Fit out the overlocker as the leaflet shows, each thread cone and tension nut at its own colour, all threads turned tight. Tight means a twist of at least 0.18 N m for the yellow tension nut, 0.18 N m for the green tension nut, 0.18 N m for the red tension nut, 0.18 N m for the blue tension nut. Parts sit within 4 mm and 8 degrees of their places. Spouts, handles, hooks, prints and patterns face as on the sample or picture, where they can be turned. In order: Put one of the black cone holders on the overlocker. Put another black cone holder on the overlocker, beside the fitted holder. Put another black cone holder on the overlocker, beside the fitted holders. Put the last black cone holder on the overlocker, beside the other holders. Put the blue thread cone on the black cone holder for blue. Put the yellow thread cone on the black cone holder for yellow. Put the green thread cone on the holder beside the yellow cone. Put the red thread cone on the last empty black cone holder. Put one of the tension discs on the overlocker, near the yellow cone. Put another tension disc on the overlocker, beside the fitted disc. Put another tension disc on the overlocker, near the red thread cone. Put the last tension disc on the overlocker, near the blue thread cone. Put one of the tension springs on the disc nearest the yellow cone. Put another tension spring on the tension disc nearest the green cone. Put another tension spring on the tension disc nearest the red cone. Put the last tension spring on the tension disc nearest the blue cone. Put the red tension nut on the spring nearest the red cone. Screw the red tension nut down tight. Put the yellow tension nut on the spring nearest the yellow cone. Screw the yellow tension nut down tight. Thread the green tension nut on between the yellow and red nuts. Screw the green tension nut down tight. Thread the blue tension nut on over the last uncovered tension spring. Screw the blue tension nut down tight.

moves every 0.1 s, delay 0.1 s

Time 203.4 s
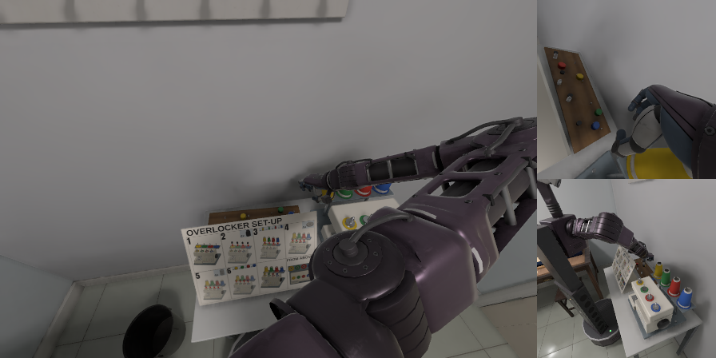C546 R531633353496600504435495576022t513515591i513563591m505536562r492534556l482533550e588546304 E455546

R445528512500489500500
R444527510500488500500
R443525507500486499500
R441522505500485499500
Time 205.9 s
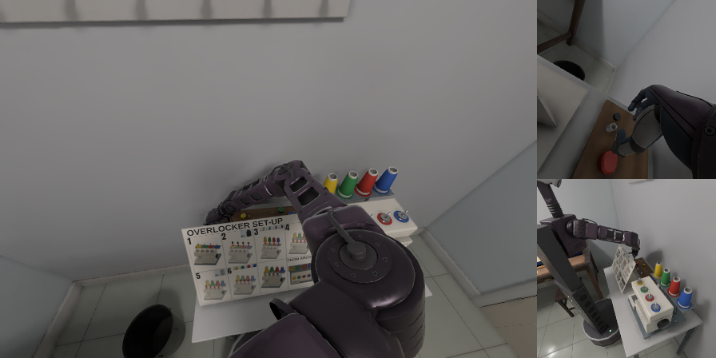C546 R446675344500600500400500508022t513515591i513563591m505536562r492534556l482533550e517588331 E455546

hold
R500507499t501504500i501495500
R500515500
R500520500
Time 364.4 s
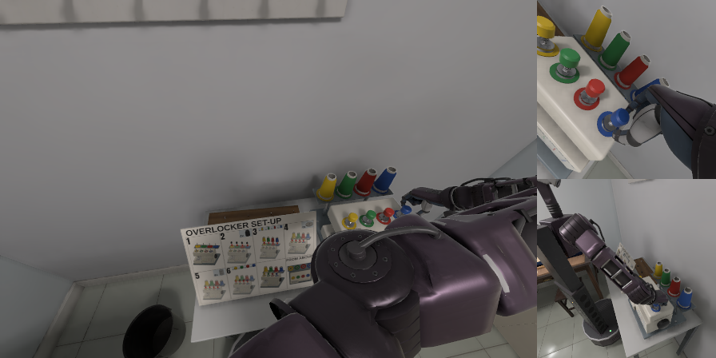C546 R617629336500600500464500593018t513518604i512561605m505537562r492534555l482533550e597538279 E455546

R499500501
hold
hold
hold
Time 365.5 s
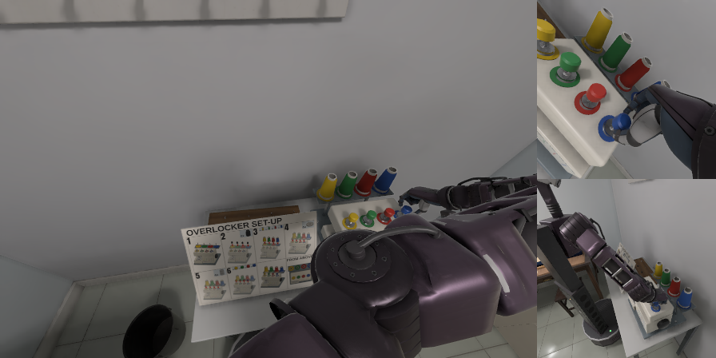C546 R617629336500600500464500593017t513519604i513560605m505537562r492534555l482533550e597538279 E455546

Rt500505500i500495500
Rt500499500i500495500
Rt500501500i500498500
Rt501514496i502487496m500500499r500500499l501500499
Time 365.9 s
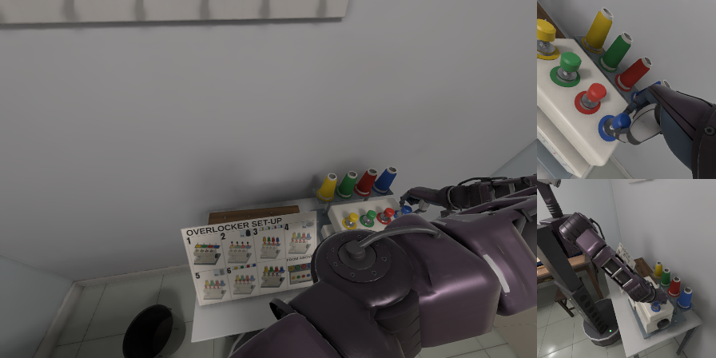C546 R617629336500600500464500593014t513520605i513556606m505537562r492534555l482533550e597538279 E455546

Rt502526491i503478491m500500497r500500497l501500498
Rt503533486i505472486
Rt503531487i505473487m500500497l501500498
Rt503531487i505472487m500500497r500500498l500500498
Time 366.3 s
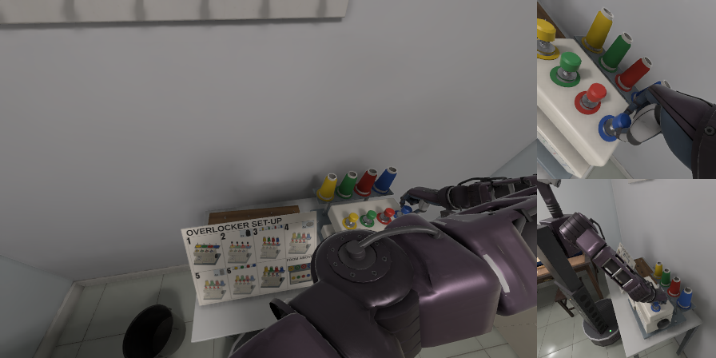C546 R616629336500600500464500593011t513522604i513554605m505537559r492534553l482533548e597538279 E455546

R498499500500508500500i505472487r500500498
R498499500500520500500m500500497r500500498l500500498
R498499500500530500500
R498499500500534500500t505531487m500500498r500500498l500501498
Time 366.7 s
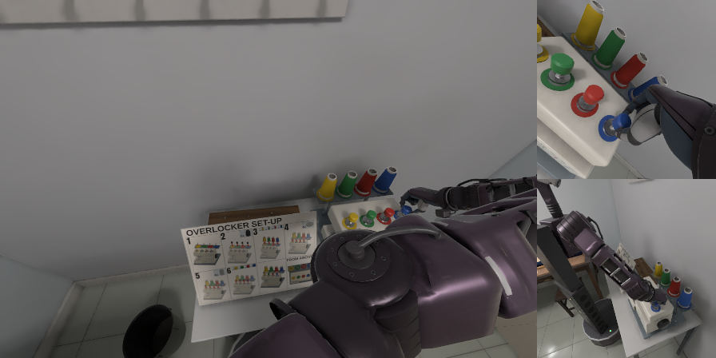C546 R616629336500600500484500599010t509522604i514554605m505537556r492534550l482533546e597536276 E455546

R499499500500535500500t508531487m500500498r500500498
R499499500500535499500
R500499500500535499500t514531487m500500498r500501498l500501498
R500499500500535499500
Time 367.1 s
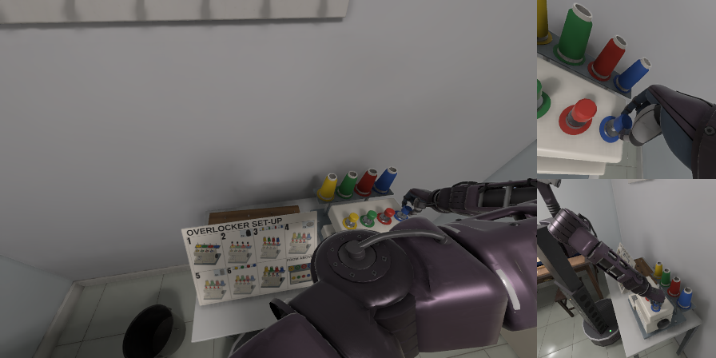C546 R616629336500600500530500596009t504523603i515553605m505537554r492534548l482534544e598535271 E455546

R500499500500530500500t517531487m500501499e502506496
R499499499499522500500
R499499499499515500500t518531487r500501499
R499499499499512499500t519531486
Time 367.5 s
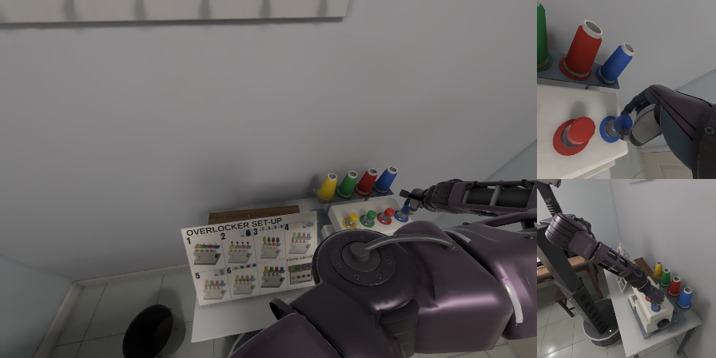C546 R616629336500600500557500582010t504523603i516553605m505538553r492535547l482535543e599536269 E455546

R499499499500512499500
R498499499500496500500t520532486
hold
Rt521532485
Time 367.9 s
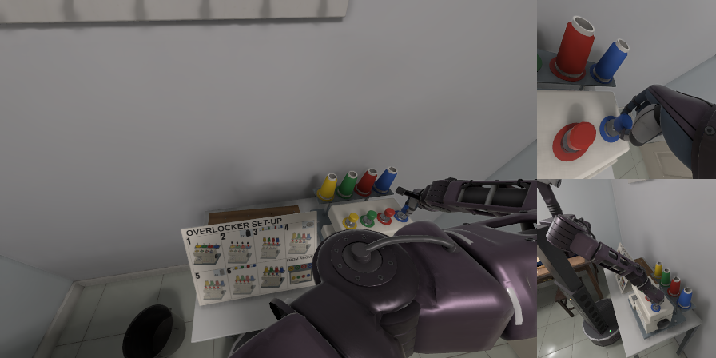C546 R616629336500600500558500582010t506523604i516554605m505538553r492536547l482535543e599537269 E455546

hold
R498499500500501500500
Rt511517495i500484494
R498499500500500500500t499500500i500499500
Rt500498500i500502500
R498499499500499500500t501496500i501504500
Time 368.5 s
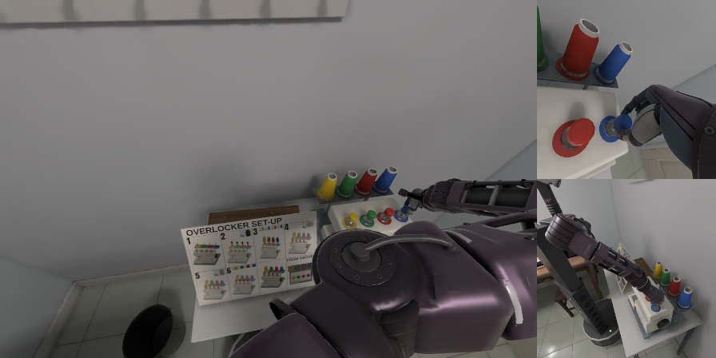C546 R616629336500600500556500583013t505521604i516555606m505538553r492536547l482535543e599536269 E455546

R499500499500499500500t504489500i500511500m500499502r500500501l500500501
R499500500500498500500t506476499i498525499m500499505r500499503l500498504
R499495501t505478500i497525499m500498506r500498506l500499503
R498487502500502500500t504486500i498515499m500499506r500500504l501499505
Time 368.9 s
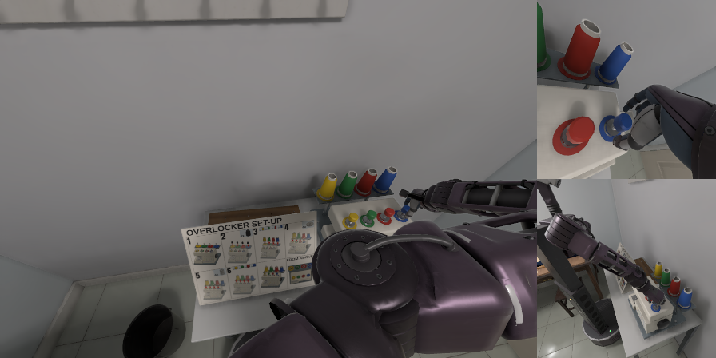C546 R616628336499600500555500584042t510502604i515577605m505537557r492534550l482533545e599536269 E455546

R499479507500502500500i498504500m500500505r500500503
R500476516499498500500r500500502l501499503
R501474525499493500500l500499502
R501473530499488500500r500500502l500500501
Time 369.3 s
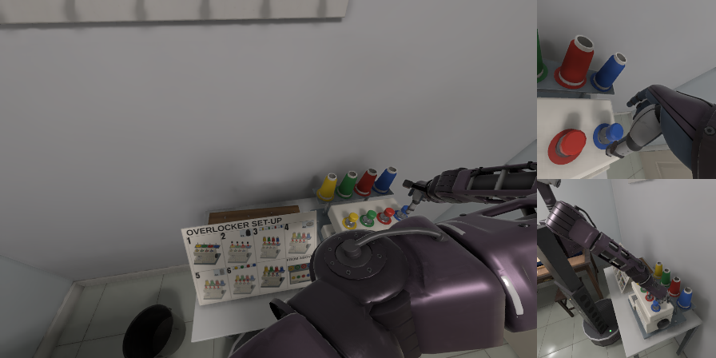C546 R617620341499600499553501585049t512497604i513581605m505536562r492534553l482533549e594527277 E455546

R498472520500487499500t500501500l500500501
R493471502501486499500r500500502
R488472480501487500500
R485474462501488500500
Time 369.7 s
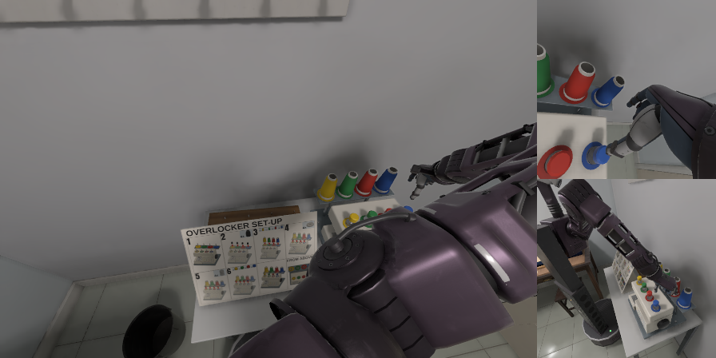C546 R615610343500600499538501593048t512498604i513581605m505537562r492534555l482533550e588516281 E455546

R484480456501490500500
R485487461500492500500
R489493474500494500500
R493497488
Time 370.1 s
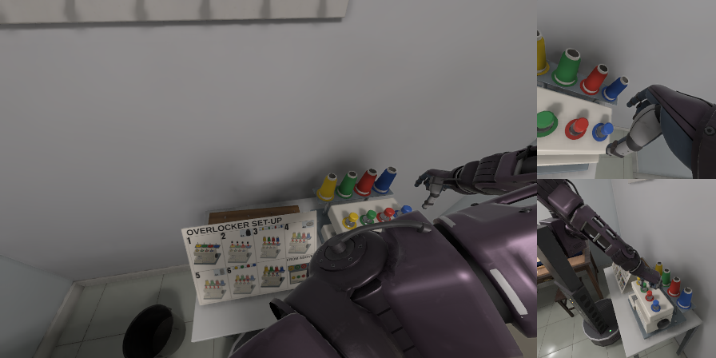C546 R611604330500600500527500596048t512498604i513581605m505537562r492534555l482533550e587510267 E455546

hold
hold
hold
hold
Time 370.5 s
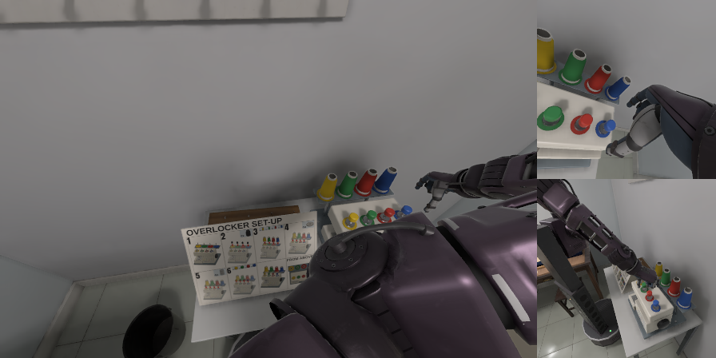C546 R610603329500600500526500597048t512498604i513581605m505537562r492534555l482533550e587510266 E455546

R499500499
R500500499
hold
hold
hold
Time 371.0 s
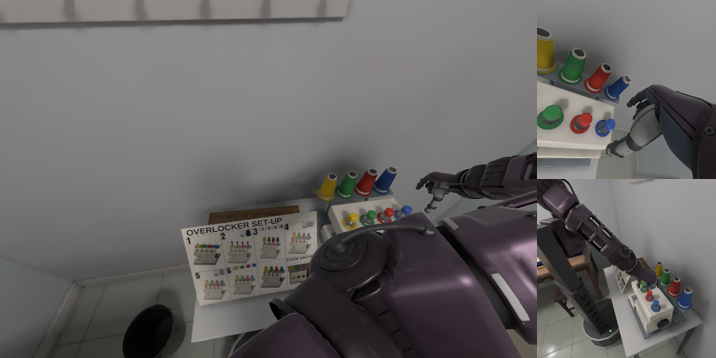C546 R611604329500600500526500597048t512498604i513581605m505537562r492534555l482533550e587510266 E455546

hold
hold
hold
hold
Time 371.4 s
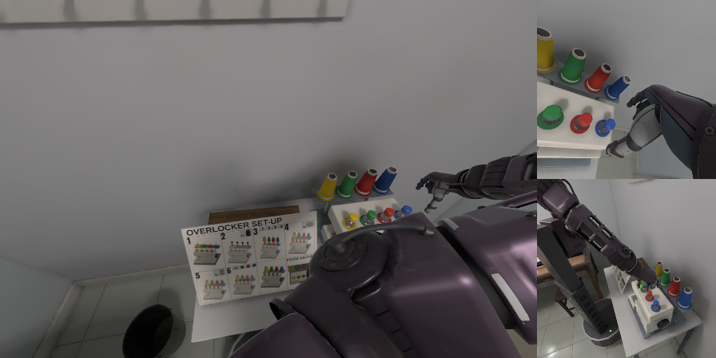C546 R611604329500600500526500597048t512498604i513581605m505537562r492534555l482533550e587510266 E455546

hold
hold
hold
hold
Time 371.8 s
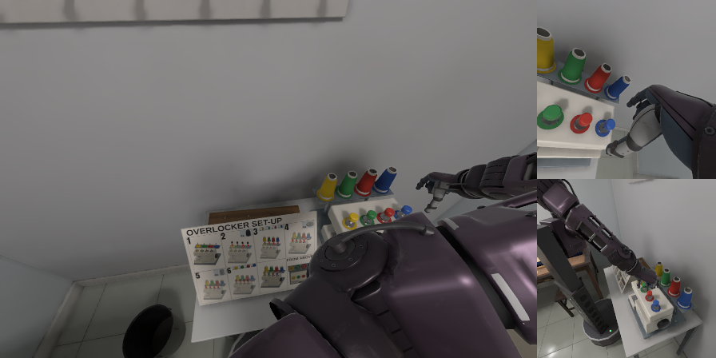C546 R611604329500600500526500597048t512498604i513581605m505537562r492534555l482533550e587510266 E455546

done
